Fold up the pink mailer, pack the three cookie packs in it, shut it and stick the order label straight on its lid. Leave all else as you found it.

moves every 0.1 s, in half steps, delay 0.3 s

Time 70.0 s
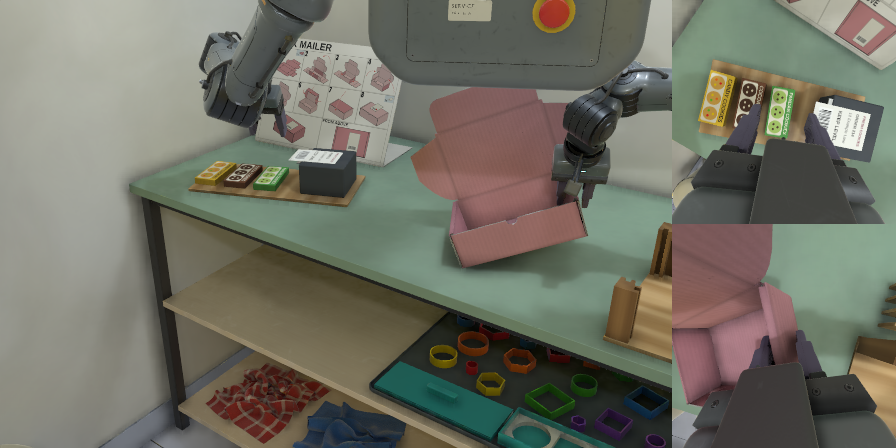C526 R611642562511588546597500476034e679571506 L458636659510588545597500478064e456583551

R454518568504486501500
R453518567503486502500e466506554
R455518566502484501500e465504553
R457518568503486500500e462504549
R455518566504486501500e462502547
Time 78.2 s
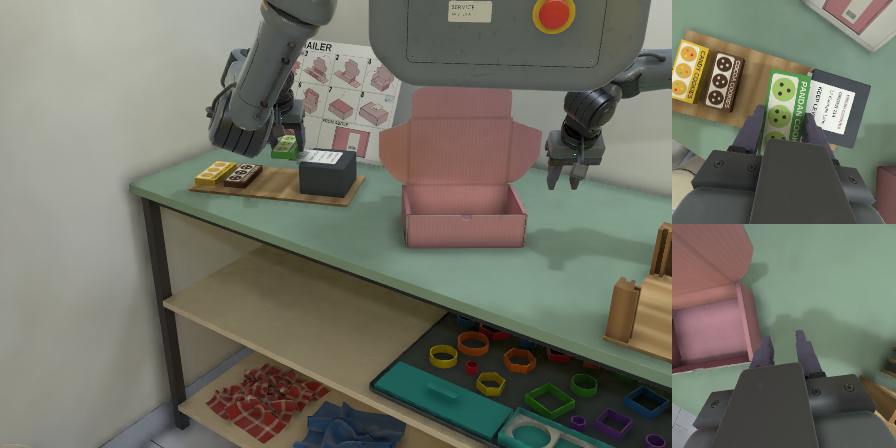C526 R610639578501588547600500497034e681563517 L472641645508588546598501483054e459592538

L573504417500496500500
L572504419
L571502421500498500500
L572502419498496499500
L573502422500496500500
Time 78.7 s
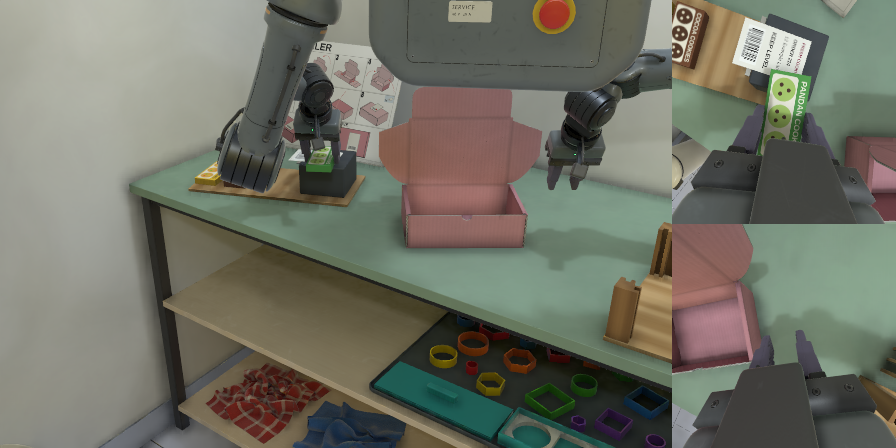C526 R610639578501588547600500497034e681563517 L492641622506588547599500486054e465599519

L573502422500496500500
L573502422
L581502430501498498500
L590504446501496498500
L596504465
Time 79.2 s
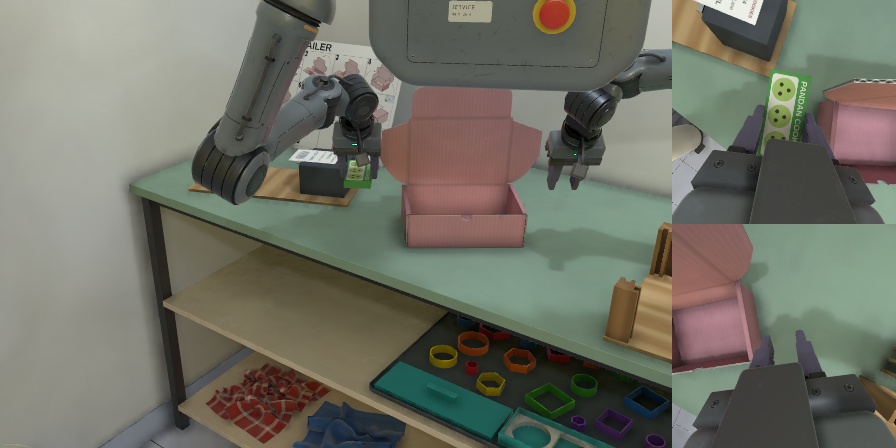C526 R610639578501588547600500497034e681563517 L512641600504588546599500490054e458597504

L605504484498498499500
L609504494498496499500
L612504501
L610502504500498500500
L608502503500496500500
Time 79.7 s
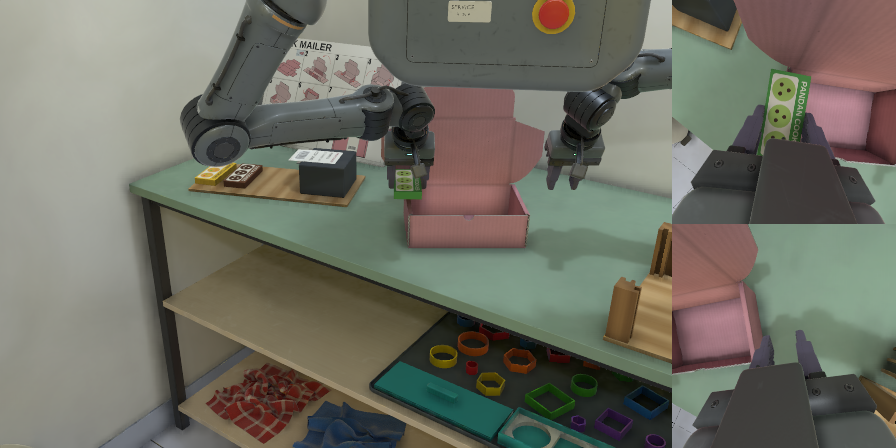C526 R610639578502588547600500497034e681563517 L538642589503588547600500493054e450590527

L603508504
L593520507500498500500
R500500500 L566520507
L529510504
L504502501
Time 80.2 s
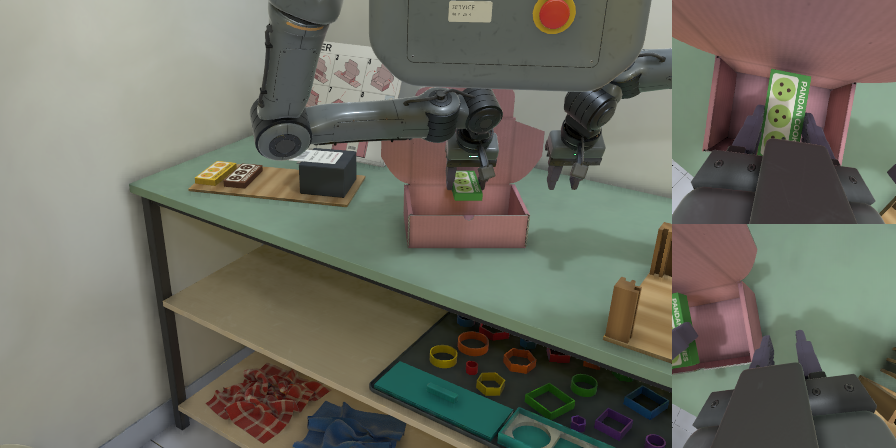C526 R610639578502588547600500497034e681563517 L567644590501588547600500496054e475595545

hold
hold
L505536503
L507572505
L505584503
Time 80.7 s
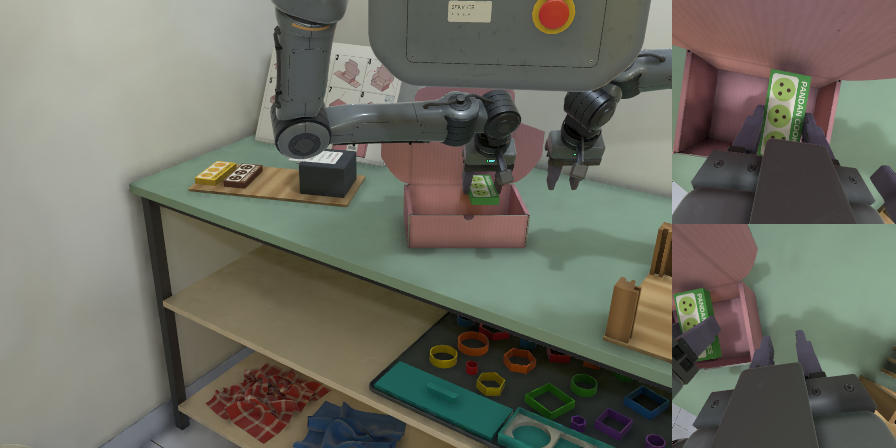C526 R610639578501588547600500497034e681563517 L573646591501588547600500497054e483596547

L503578502
L502556501
L500530500498500499510e505498503
L498512499e500496503
Le500498500
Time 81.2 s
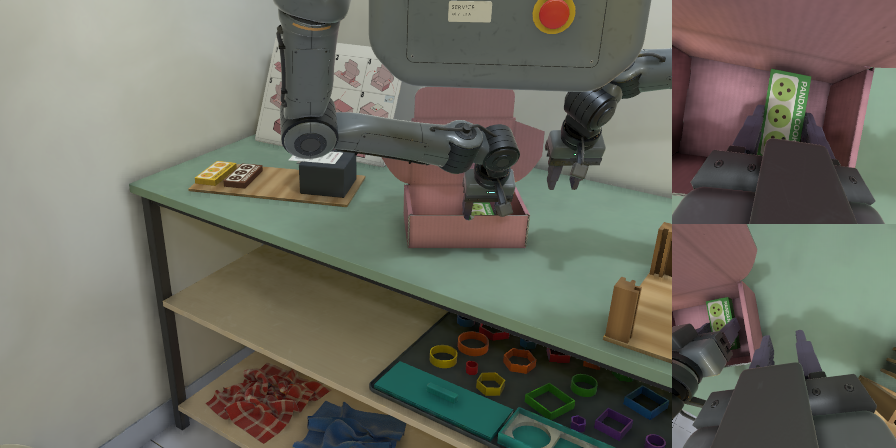C526 R610639578502588547600500497034e681563517 L574665592501588547600501497054e487596548

hold
hold
hold
hold
hold
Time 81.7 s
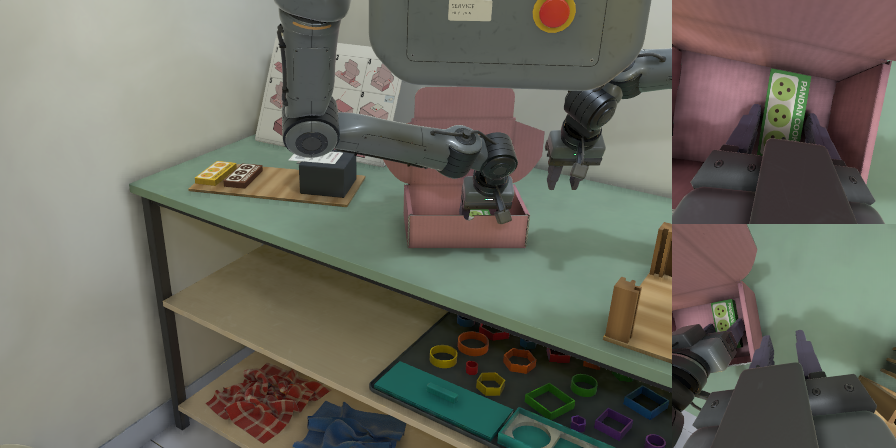C526 R610639578502588547600500497034e681562517 L574667592502588547600500497064e487595548

L501456498
L497412498
L480402498
L456416496500502500500
L427446495502504501500
L406476494502504501500
L397492493500504500500
